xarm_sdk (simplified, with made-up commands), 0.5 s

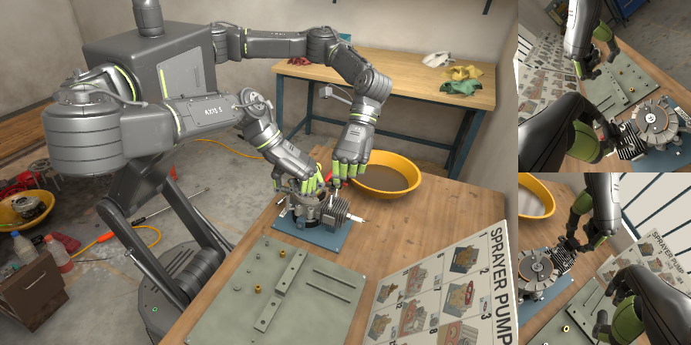R 466 -100 1004, 6 -12 -99, 96 27 3, 12, tips 17 28 106, 17 66 108, 6 43 74, -10 40 66, -21 39 59. L 523 25 989, 0 0 -100, -1 100 0, 8, tips 15 -31 124, 15 -64 126, 6 -45 63, -10 -43 56, -22 -41 51. Base. Camera 671 -605 1476, -41 69 -60, 87 49 -2
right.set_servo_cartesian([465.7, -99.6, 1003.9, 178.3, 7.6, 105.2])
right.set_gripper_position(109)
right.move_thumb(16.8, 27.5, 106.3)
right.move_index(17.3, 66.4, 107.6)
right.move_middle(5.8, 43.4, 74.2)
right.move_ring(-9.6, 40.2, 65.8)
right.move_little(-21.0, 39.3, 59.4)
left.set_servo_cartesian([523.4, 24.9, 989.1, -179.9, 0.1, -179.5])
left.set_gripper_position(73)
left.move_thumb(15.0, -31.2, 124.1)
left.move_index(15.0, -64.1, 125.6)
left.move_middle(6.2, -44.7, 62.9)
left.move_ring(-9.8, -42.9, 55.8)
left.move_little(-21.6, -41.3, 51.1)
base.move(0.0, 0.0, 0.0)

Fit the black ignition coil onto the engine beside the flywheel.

right.set_servo_cartesian([486.0, -157.6, 1009.7, 180.0, 0.8, 138.1])
right.set_gripper_position(114)
right.move_thumb(17.3, 27.0, 106.8)
right.move_index(17.2, 66.1, 107.6)
right.move_middle(5.7, 43.5, 74.4)
right.move_ring(-9.7, 40.7, 65.0)
right.move_little(-20.8, 39.3, 59.5)
left.set_servo_cartesian([522.9, 24.5, 989.2, -179.7, 0.1, -179.6])
left.set_gripper_position(0)
left.move_thumb(17.0, -52.4, 116.7)
left.move_index(18.9, -42.9, 117.9)
left.move_middle(6.2, -44.8, 63.1)
left.move_ring(-10.0, -43.2, 55.6)
left.move_little(-20.9, -40.7, 51.6)
base.move(-0.1, 0.0, 0.0)
